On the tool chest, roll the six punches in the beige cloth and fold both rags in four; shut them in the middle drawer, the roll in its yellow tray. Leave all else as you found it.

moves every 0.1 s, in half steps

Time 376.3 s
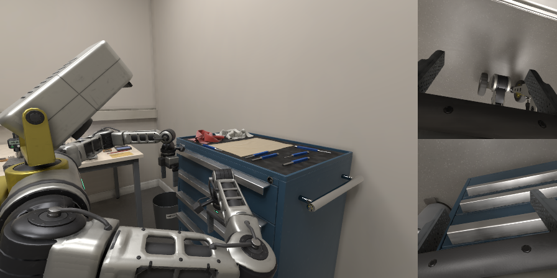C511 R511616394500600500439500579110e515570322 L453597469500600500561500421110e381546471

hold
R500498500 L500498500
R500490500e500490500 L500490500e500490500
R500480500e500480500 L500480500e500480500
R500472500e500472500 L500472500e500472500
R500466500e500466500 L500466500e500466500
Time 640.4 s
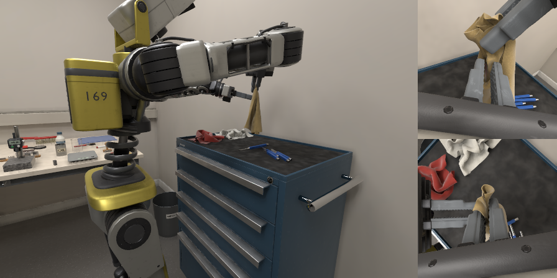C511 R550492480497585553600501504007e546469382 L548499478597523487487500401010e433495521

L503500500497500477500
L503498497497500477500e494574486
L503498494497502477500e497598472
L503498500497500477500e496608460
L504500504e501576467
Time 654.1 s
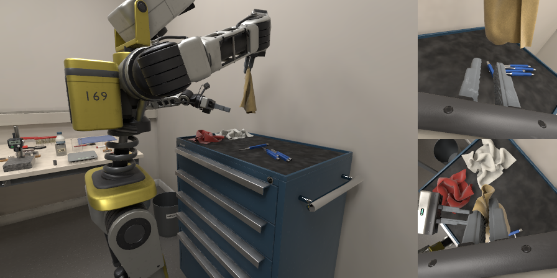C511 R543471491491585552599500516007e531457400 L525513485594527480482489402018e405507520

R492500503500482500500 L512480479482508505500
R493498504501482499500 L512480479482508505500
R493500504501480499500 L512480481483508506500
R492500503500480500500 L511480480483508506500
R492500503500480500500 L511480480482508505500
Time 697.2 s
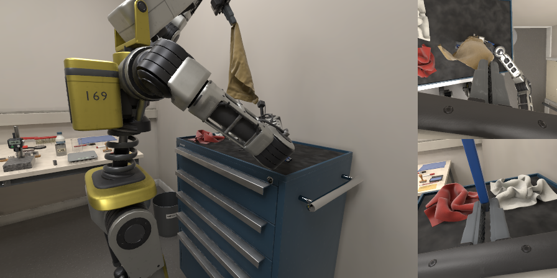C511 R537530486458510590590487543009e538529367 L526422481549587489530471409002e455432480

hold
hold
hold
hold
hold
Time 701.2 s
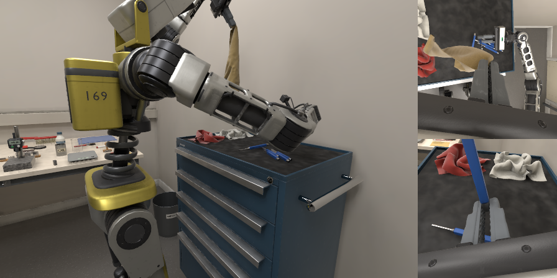C511 R557531465445532577570468564009e545517365 L525425481549587489530471409002e454435487

R516506466490478473500 L496514496
R516508466490478473500 L496514499
R518506467491478472500 L496514499
R519506466491478472500 L496516496e486506517
R519506466490478473500 L496516496e483504517
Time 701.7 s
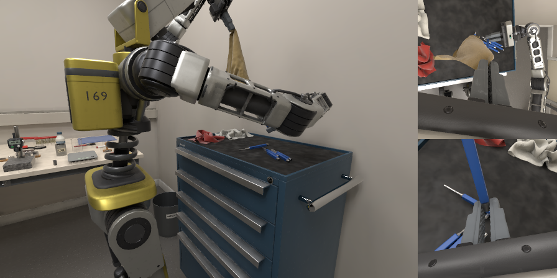C511 R562533456442554561546459579009e548509367 L524430480549587489530471409002e452438492

R519506466488478472500 L496514499
R519506466490478473500 L496516499
R521508464490478473500 L497516497
R521506464491478472500 L497514497
R522504466491478472500 L496514496
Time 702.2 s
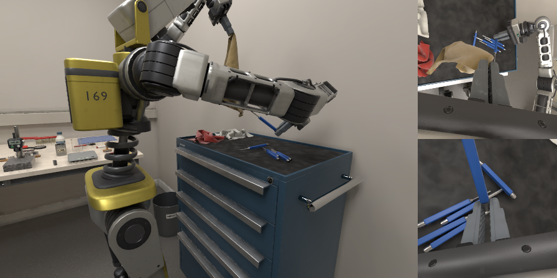C511 R568534446448573544517459590009e550502368 L523434480549587489530471409002e450440496

R522506466490478473500 L496516496
R522504466490478473500 L496516499
R522504466490478473500 L496514499
R523504464490478473500 L497514497
R523504464491478472500 L497514497
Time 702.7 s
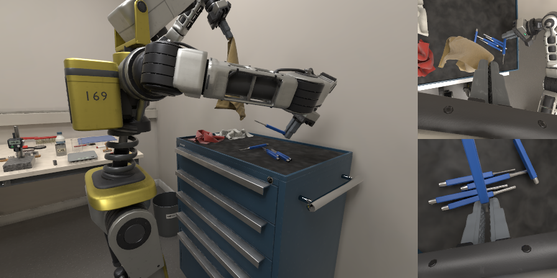C511 R574536436461589526488467594009e551497366 L522438479549587489530471409002e448443500

R523504467491478472500 L497514497
R523504467490478473500 L496514496
R523502467490478473500 L494516497
R525502466490478473500 L496516499
R525502466490478473500 L497514497
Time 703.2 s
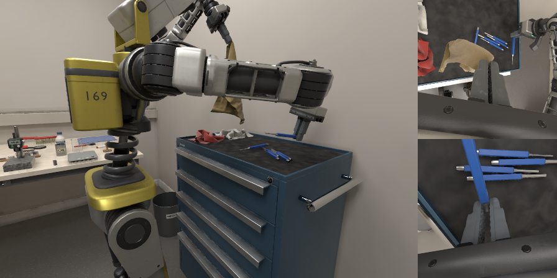C511 R581537427482598511462482591009e552494361 L521442478549587489530471409002e447446503

R526502467491478472500 L497514497
R526502467491478472500 L496514499
R522502468491480475500 L496514499
R512500481494488486500 L497510497
hold
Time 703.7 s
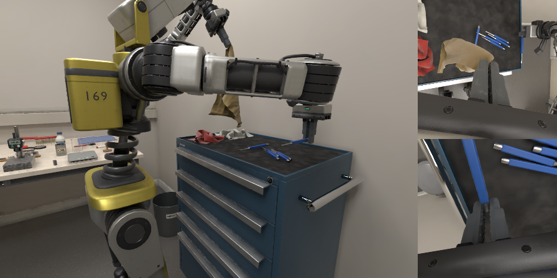C511 R587538419503600503444500583009e552492354 L520446477549587489530471409002e446448505

hold
hold
hold
hold
L500498500
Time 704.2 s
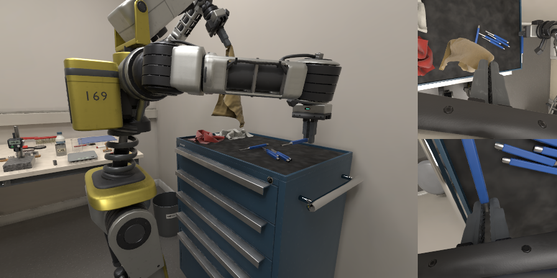C511 R587537419503600502444500583009e552492355 L520446477549587489530471409002e446448505

hold
hold
hold
hold
hold
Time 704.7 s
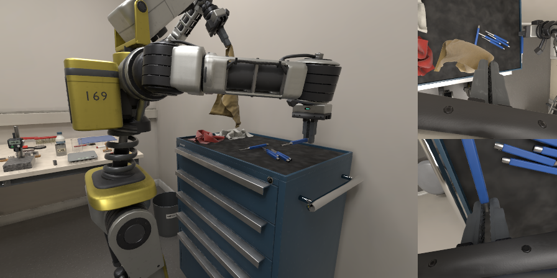C511 R587537419503600502444500583009e552492355 L520445477549587489530471409002e446448505

hold
hold
hold
hold
hold
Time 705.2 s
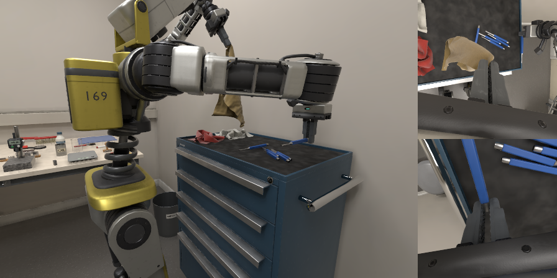C511 R587538419503600502444500583009e552492355 L520445477549587489530471409002e446448505

hold
hold
hold
hold
hold
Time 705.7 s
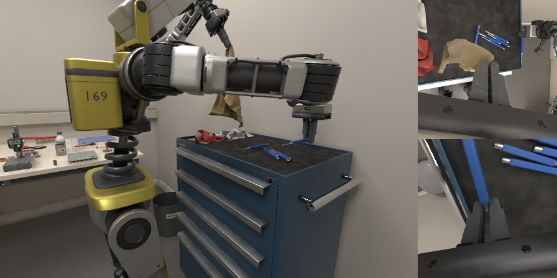C511 R587538419503600502444500583009e552492355 L520445477549587489530471409002e446448505

hold
hold
hold
hold
hold
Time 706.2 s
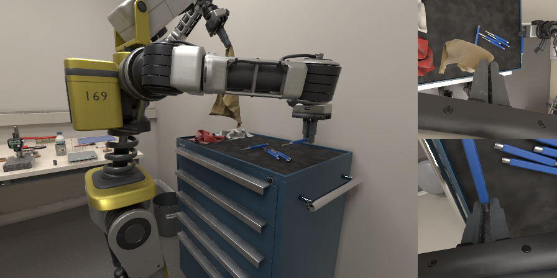C511 R587537419503600502444500583009e552492355 L520445477549587489530471409002e446448505

hold
hold
hold
hold
hold
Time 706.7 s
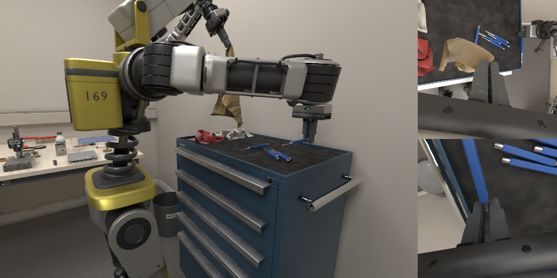C511 R587537419503600502444500583009e552492355 L520445477549587489530471409002e446448505

hold
hold
hold
hold
hold
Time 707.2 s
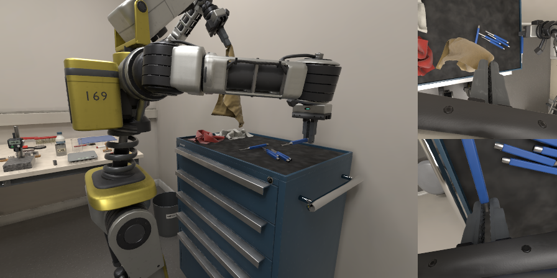C511 R587537419503600502444500583009e552492355 L520445477549587489530471409002e446448505

hold
hold
hold
hold
hold
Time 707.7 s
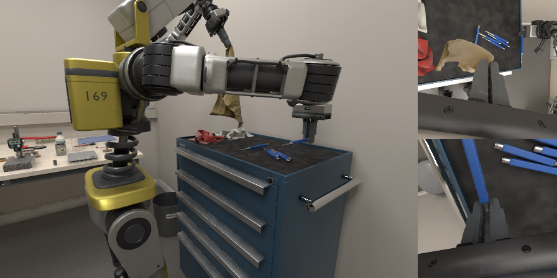C511 R587538419503600502444500583009e552492355 L520445477549587489530471409002e446448505

hold
hold
hold
hold
hold
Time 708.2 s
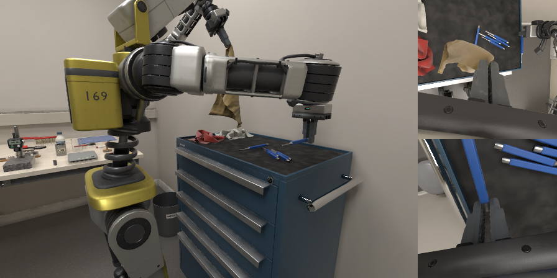C511 R587538419503600502444500583009e552492355 L520445477549587489530471409002e446448505

hold
hold
hold
hold
hold
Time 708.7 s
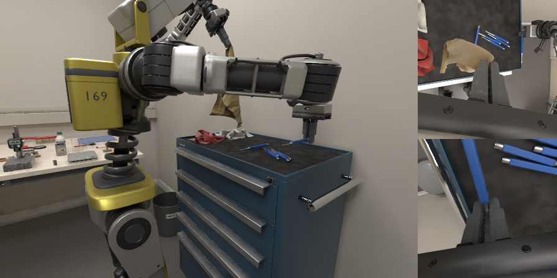C511 R587538419503600502444500583009e552492355 L520445477549587489530471409002e446448505

hold
hold
hold
hold
hold
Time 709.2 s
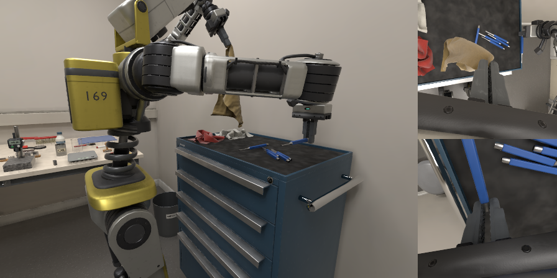C511 R587538419503600502444500583009e552492355 L520445477549587489530471409002e446448505

hold
hold
hold
hold
hold
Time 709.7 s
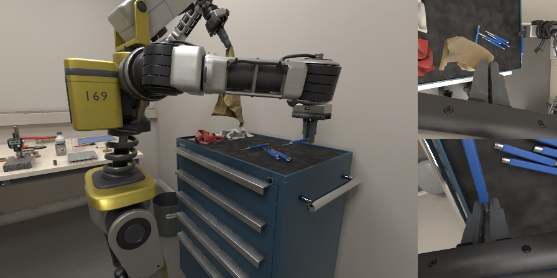C511 R587538419503600502444500583009e552492355 L520445477549587489530471409002e446448505

hold
hold
R501504499
R506528494
R508554489
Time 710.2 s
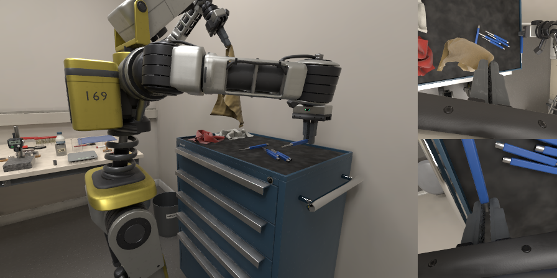C511 R587540419503600503444500583009e552493354 L520445477549587489530471409002e446448505

R510566487
R508562489
R504542493
R500522497
R500512500
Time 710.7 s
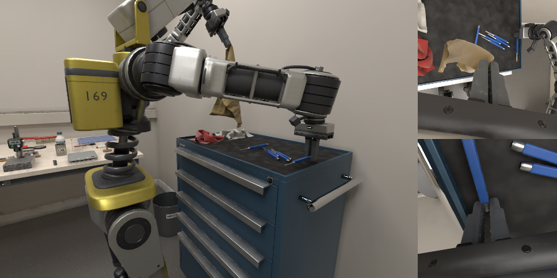C511 R589553417503600502444500583009e551498353 L520445477549587489530471409002e446448505

R500510500
R500506500
hold
hold
hold
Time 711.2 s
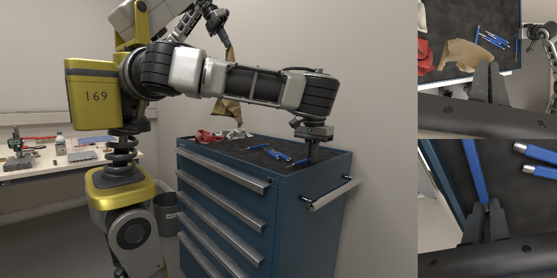C511 R589555417503600502444500583009e551499353 L520445477549587489530471409002e446448505

hold
hold
hold
R500500500500500500510
R500500500500500500507
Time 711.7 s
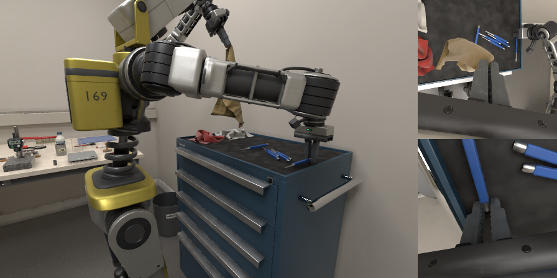C511 R589555417503600503444500583018e551499353 L520445477549587489530471409002e446448505

hold
hold
hold
hold
R500480500
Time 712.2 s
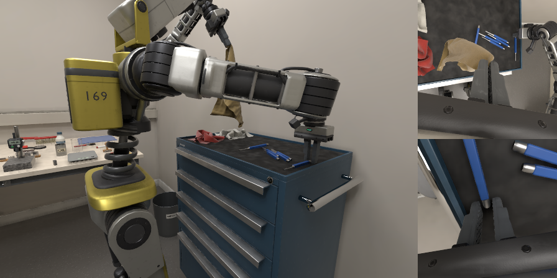C511 R589554417503600502444500583016e551499353 L520445477549587489530471409002e446448505

R500444500
R499438501
R499466501
hold
hold
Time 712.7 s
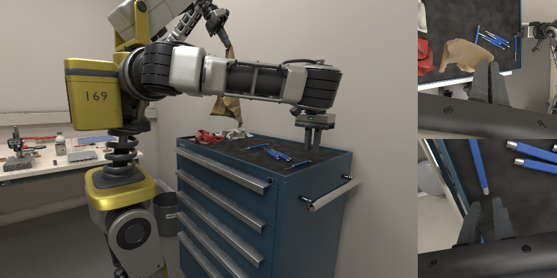C511 R589545417503600502444500583016e552495353 L520445477549587489530471409002e446448505

hold
hold
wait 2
R474498530500504500506 L493498507
R446494562499510501500 L485496516
R436492575499512501500 L479496522
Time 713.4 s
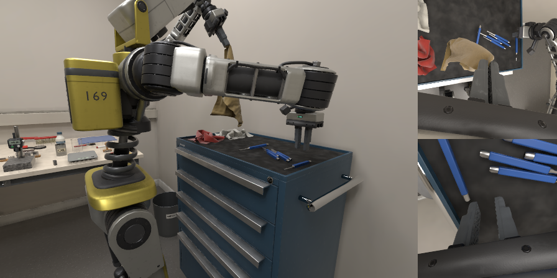C511 R581544425503600502448500585022e552495357 L518445480549587489530471409002e445448506

R438492573499512501500 L481498520
R439494572499512501500 L480498517
R438494573500512503500 L480498517
R436494575500512503500 L481496520e479498507
R438492573499512501500 L482496519e475494506
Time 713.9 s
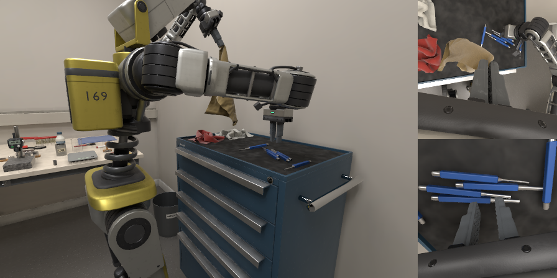C511 R564542445501600501458500591022e550495373 L513444485549587489530471409002e440449509

R438492573499512501500 L482496519e475494506
R440494570500510503500 L482496519e477496506
R454504553500506503500 L482496519
R471512536 L482498519
R481516526 L482496519
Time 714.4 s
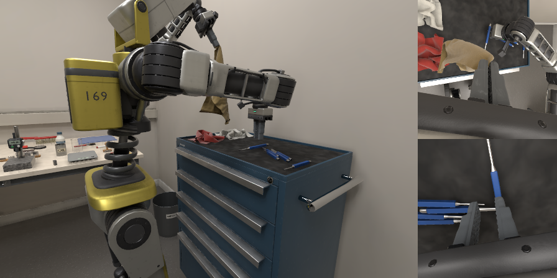C511 R552543460500600500464500593022e545495388 L508443490549587489530471409002e435448510

R482514524 L483496517
R488508516 L489498512
R494502506
hold
hold
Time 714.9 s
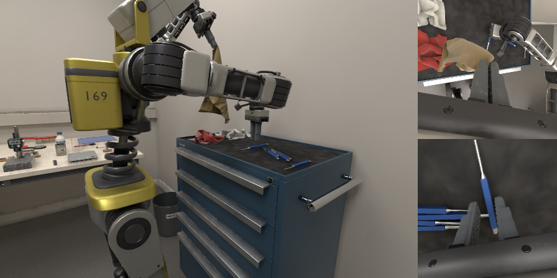C511 R550545463500600500464500593022e543496391 L506443492549587489530471409002e433449511

hold
hold
hold
hold
hold
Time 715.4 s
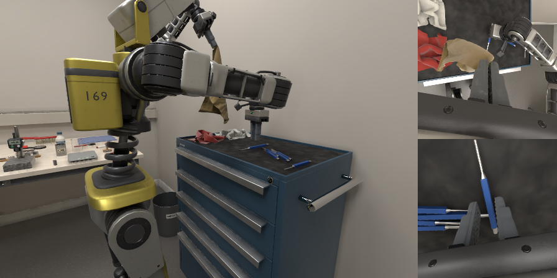C511 R550545463500600500464500593022e543496391 L506443492549587489530471409002e433449511

hold
hold
hold
hold
hold
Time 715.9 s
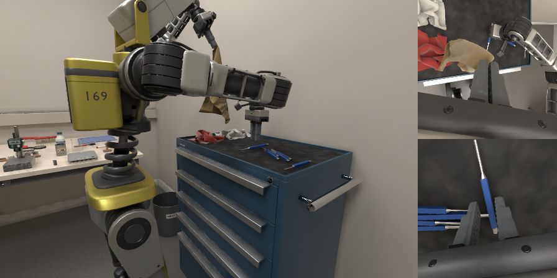C511 R550545463500600500464500593022e543496391 L506443492549587489530471409002e433449511

hold
hold
hold
hold
hold
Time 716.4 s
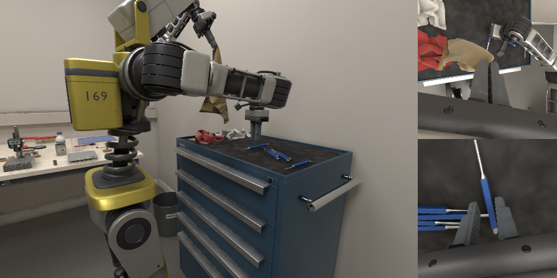C511 R550545463500600500464500593022e543496391 L506443492549587489530471409002e433449511

hold
hold
hold
hold
R500502500
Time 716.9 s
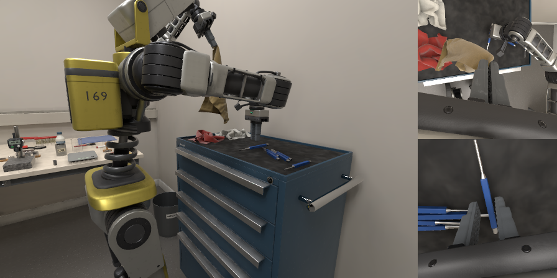C511 R550545463500600500464500593022e543496391 L506443492549587489530471409002e433449511

R499512499503502494500
R499522499503504489500
R497528497504504487500
R497528497505504489500
R499522499
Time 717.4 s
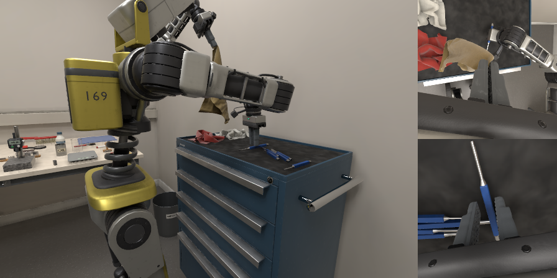C511 R549551462509600504466500594022e544498388 L506443492549587489530471409002e433449511

R500516500
R500514500
R500514500
hold
hold
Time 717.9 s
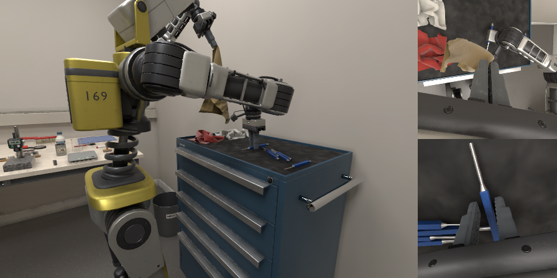C511 R549554462509600504466500594022e544500388 L506443492549587489530471409002e433449511

hold
hold
hold
hold
R500500500499500499478
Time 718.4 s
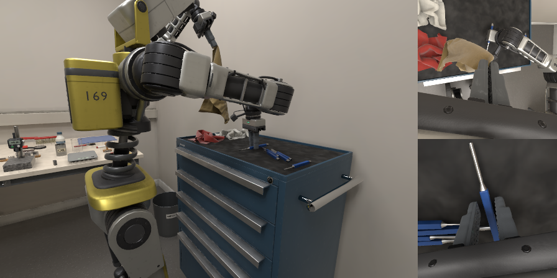C511 R549554462509600504466500594019e544500388 L506443492549587489530471409002e433449511

hold
hold
hold
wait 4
R500466500
R500438497501502501500
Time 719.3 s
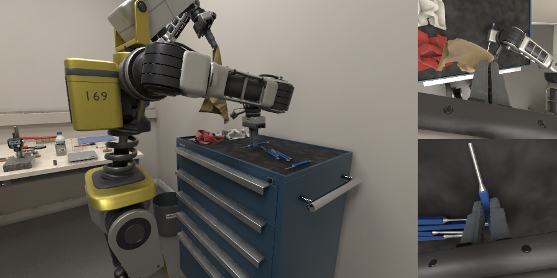C511 R550549462510599503467500594010e544499388 L506443492549587489530471409002e433449511

R497450483501514501500
R495484468500528503500
R498498459500534503500
R496500458500536503500
R495500459500536503500
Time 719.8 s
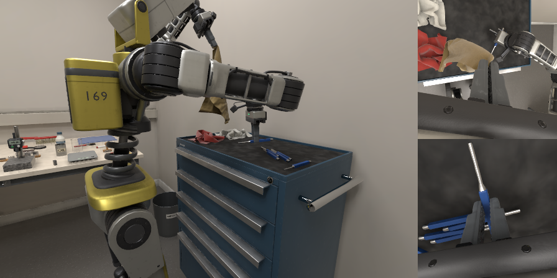C511 R548545453508600502493499600010e547497381 L506443492549587489530471409002e433449511

R494500461500534503500
R494498461500534503500
R495498459500534503500
R496500460500534503500
R496500460500534503500
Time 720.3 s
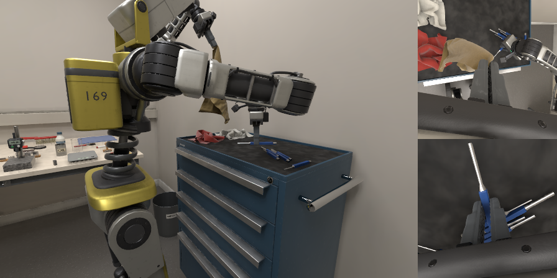C511 R547545442506600500526499597010e550499372 L506443492549587489530471409002e433449511

R495500459500534503500
R495500459503534503500
R495500459501534504500
R494500461500534503500
R495498462500534503500
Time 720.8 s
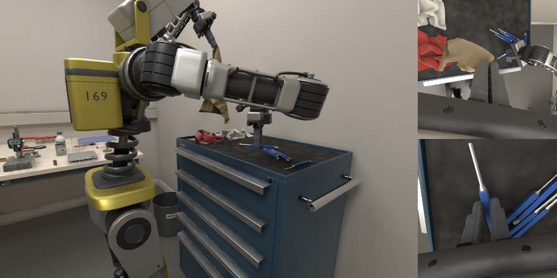C511 R546545431503600500555498583010e551500361 L506443492549587489530471409002e433449511

R496498460500534503500
R495500459500534503500
R494500461500534503500
R495498462500536503500
R497502463500532503500
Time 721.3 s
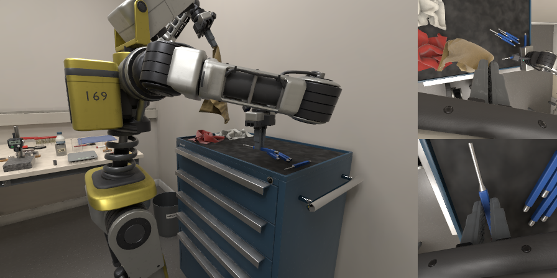C511 R544544421501600500579500561010e550501351 L506443492549587489530471409002e433449511

R498516476500520503500
R498530493
R500536500 L500500500
R500534500
R500528500
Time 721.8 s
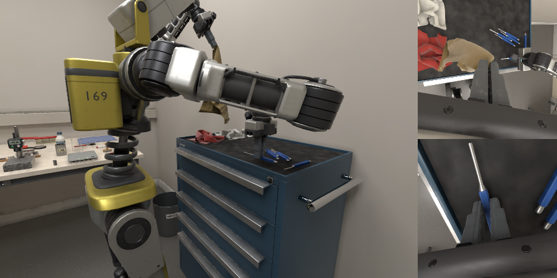C511 R544552418499600500583501556010e549504347 L506443492549587489530471409002e433449511

R500520500
R500510500
hold
hold
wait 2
R500500500500500500510
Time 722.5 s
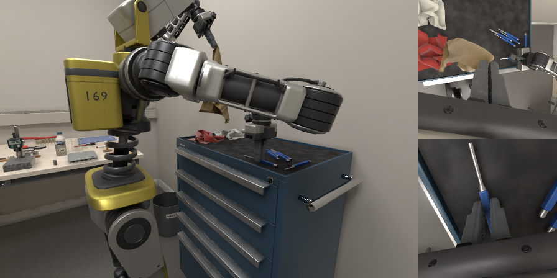C511 R544554418499600500583500556010e549505347 L506443492549587489530471409002e433449511

R500500500500500500506
hold
hold
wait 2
R500488500
R500464500
